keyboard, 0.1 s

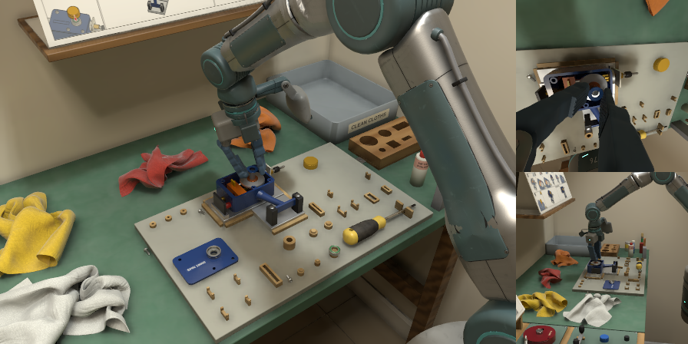R 2 597 804, 21 98 6, 94 -22 25, 22. Base. Camera 695, 0 60 80, 100 0 0

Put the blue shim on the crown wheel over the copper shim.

> f1 x2
